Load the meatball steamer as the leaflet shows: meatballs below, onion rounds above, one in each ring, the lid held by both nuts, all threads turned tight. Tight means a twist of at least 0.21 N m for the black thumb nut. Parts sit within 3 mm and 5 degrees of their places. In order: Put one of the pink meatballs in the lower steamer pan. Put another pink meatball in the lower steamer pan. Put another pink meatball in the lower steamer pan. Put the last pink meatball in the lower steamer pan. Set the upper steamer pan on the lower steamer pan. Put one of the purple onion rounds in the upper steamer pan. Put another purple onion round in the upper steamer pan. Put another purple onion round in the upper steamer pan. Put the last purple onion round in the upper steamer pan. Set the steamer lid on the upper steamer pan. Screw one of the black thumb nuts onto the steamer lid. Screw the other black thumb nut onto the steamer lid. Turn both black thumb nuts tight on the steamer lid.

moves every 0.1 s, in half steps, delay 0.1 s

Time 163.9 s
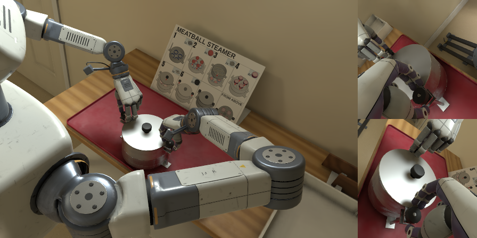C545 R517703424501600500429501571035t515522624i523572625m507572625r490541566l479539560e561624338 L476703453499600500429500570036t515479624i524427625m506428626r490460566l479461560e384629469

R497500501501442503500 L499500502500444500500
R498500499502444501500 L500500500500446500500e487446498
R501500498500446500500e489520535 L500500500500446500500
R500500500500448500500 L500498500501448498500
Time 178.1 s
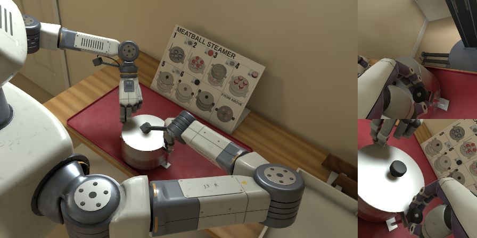C545 R516704424500600500493500600020t511527624i525561625m507564625r490543556l478542550e562629334 L476704453501600499483501599020t518471624i524435625m505438624r490457556l478458551e397640467

Lt496470488
Rt511520494i498493497m499491496 Lt497476491i498514496m500507497
R504500502t504508498i499497499m500496498 Lt498490498i499505499m500503499
R504500502498500499500t499499500i500501500m501501500 Lt500501500i500499500m500499500
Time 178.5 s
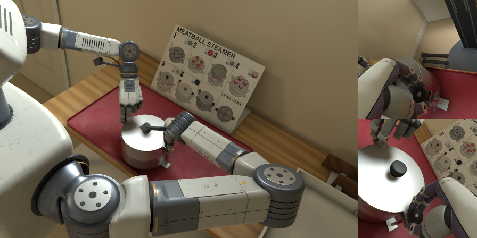C545 R516704424500600500492500600021t512527624i524561625m506564625r490543556l478542550e562629334 L476704453500600499484501599020t518472624i524435625m505438624r490457556l478458551e398640467

Rt499497500i500503500m501503500 L496500498502500501500t500503500i500497500m500497500
R504500502500500500500t500496500i500505500m501505500 Lt500504500i500495500m500495500
R502500501500500500500t502494500i500511500m500508500r500499502l500499501 L497502501500498500500t498506500i500493500m500491501r500501502l500500502
R501500498500496500500t503495500m499505500r500498506l501498505 L500500500500496500500t498505500i500496500m501492501r500502506l500501504
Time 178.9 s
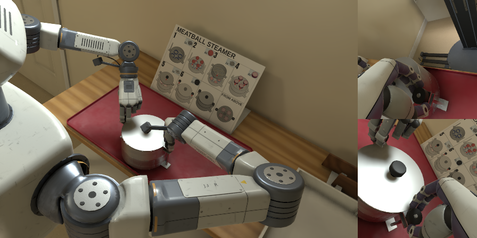C545 R516704424500600500492500600035t512521624i525569625m507571625r490542557l478541551e562629334 L476704453500600500483500599033t517478624i524428625m505430625r490458557l478458552e397640467

R501500498498476499500t503499500i499506500r500499505l501497505 L500500500500476500500t498503500m501495501r500501505
R501502498498452499500i499501500r500499503l501499505e499462506 L500500500500452500500t498500500m501499500r500501503l501502505e478502504
R500500500500440500500r501498503l500500503 L497500501500440500500r500502504
R501498503500442500500r501498503l500500503 L496500503501440498500
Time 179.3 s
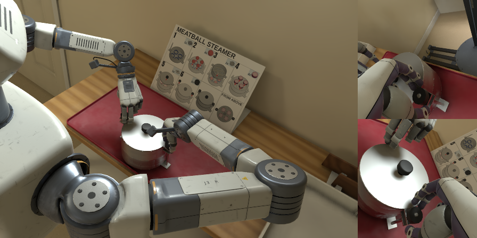C545 R516704423500600499465501594037t515521624i524572625m506572625r490540562l478540557e561623335 L476704453499600500458500591036t515479624i524428625m506428625r490460562l478460557e390640468

R504500502500444500500r500499503e499508506 L497502501501442498500l500500502e462500503
R502498501500440500500e501548498 L500500500500440500500r500500502e450486501
R503500499499430502500r500501501l501500501 L500500500500432500500
R501500498501438503500r500501501 L500500500500440500500r500499501
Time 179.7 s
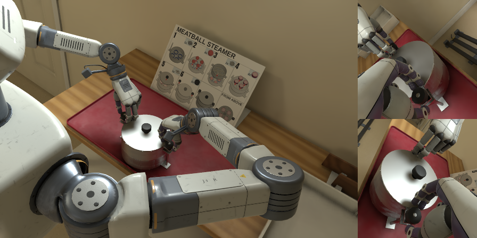C545 R517703424500600499425501566036t515521624i524572625m506572625r490540565l479539559e561629336 L475704453499600500419500559036t515479624i524428625m506428625r490461565l478460559e380638468

R497500501502464501500r500501501 L498500499498466499500r500499501
Ll501501501
R502500501500498500500r500500501 L500500500
R502500501
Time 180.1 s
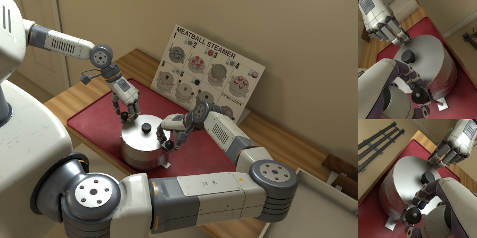C545 R516703424500600500419500559036t515521624i524572625m506572625r490540566l479539559e561632338 L475704453500600499414500551036t515479624i524428625m506428625r490460566l479461560e377637468

hold
R500500500t500504500i500496500m500495500 Lt500495500i500505500m500504500
Rt500511500i500489500m500488500 L500500500t500488500i500512500m500511500
R501500498500502500500t500511500i500489500 L503498499t500497500i500502500m500501500
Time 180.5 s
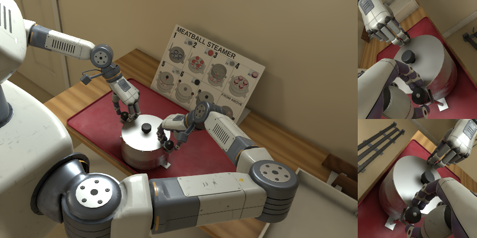C545 R516704424500600500419500559028t515525624i524568625m506567625r490540566l479539559e561632338 L475704453500600499414500552027t515474624i524433626m506432625r490460566l479461560e377637468

Rt501503500i500499500m500499500 L503498499502502501500t501487497i499506498m500506498r500500498l500499498
Rt502514496i499496498m500497497r500500498l500500499 Lt503475491i498511496m499510495r500500497l501500497
R500502500500502500500t503526490i498489495m499490494r500500497l500500497 Lt504466486i498516495m499515494l501500497
R500500500t503527489i498487495m499488494 Li498515495r500500497l501500497
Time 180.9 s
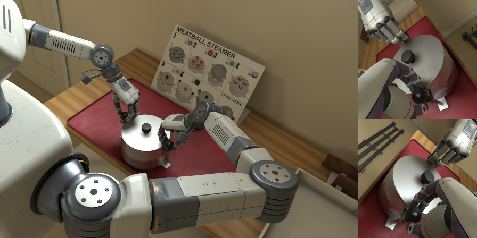C545 R516704424500600500420500560021t515529624i524565625m506564624r490540564l479539557e561632337 L475704453499600500415499552020t515471624i524435625m506436624r490460563l479461557e377637468

Rt503530488i498484495m500486494r500500497l501500497 Lt504467486i497517495m500513495r500500497
R497498501500504500500t504532487i497482494m500485494r500500497 L503498499501504498500r500500497l500500498
R497498501501522498500r500500497l501501498e503478495 L503498499499524497500r500500497l500500498
R498498499501544498500r500500497l500500498e505458491 L501500498498546499500i498517494l500500498e528528499
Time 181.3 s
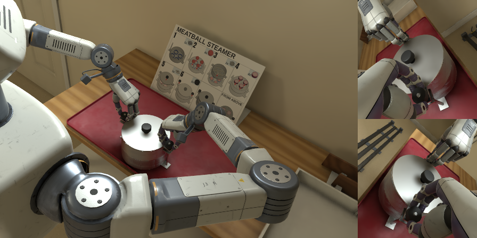C545 R516704423501600500426501568020t513529624i524564625m506563624r491540561l479540555e561630337 L475703453500600500421500561020t517471624i523435626m506437624r490460560l479461554e378637468

R500500500500558500500t505531488i497485495m500487495l500500498 L501500498500558500500t502468487i498517494r500499497l500499498
R502498501500554500500t508533487i497484495m500486494r500501497l500500498 L502500496500554500500t500470488i498516494m500511496l500499498
R502498501502532501500l500501498 L500500496500532500500t497470488m500509496
Rt511531488 L499500497499512502500t494471488r500499499l500499499
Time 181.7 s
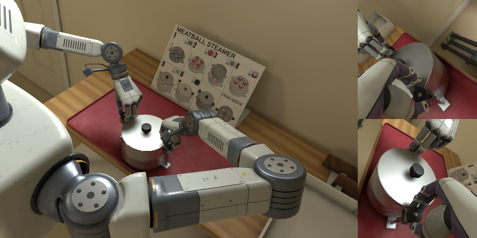C545 R516704423500600500448500586018t509530623i524564625m507563624r491541558l479540552e561623335 L476704453501600500441500580019t522471624i523434625m506439624r490459558l479460552e385641467

Rt512529488i498486495m499487494r499501499l500501499 Lt492471489m500507497l500499499
Rt513528490m499488495l500501499
R500498500498502499500t513526490i498487495r499501499 L499498497500504500500t491471488r499499499l500499499
R498500499498520499500i497488496m499489496r500501499e501500498 L499500497500518500500
R498500499500542500500t513525491r500502499e505522487 L499500497500538500500t490472488r500499499
